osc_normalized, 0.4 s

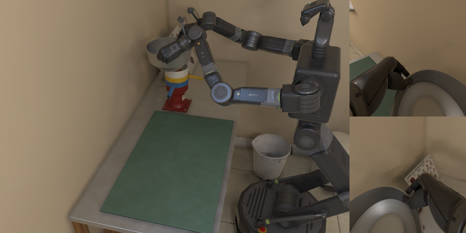R 713 -138 389, 62 34 -71, 48 -88 0, 0, tips 17 38 124, 17 50 125, 7 45 62, -10 43 56, -22 41 51. L 706 100 390, 64 -30 -71, -42 -91 -1, 0, tips 17 -41 124, 17 -52 125, 6 -45 62, -10 -43 56, -22 -42 51. Base. Camera 64 1372 1064, 34 -74 -59, -92 -39 -3

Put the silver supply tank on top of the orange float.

[0.000, 0.007, -0.002, 0.004, 0.000, 0.004, 1.00, 0.000, 0.000, 0.000, 0.000, 0.000, 0.000, 0.000, 0.000, 0.000, 0.000, 0.000, 0.000, 0.000, 0.000, 0.000, -0.001, 0.005, 0.000, 0.000, 0.000, 0.000, 1.00, -0.008, -0.001, -0.001, 0.007, 0.006, -0.012, 0.000, 0.000, 0.000, 0.000, 0.000, 0.000, 0.000, 0.000, 0.000, -0.021, -0.122, -0.118]
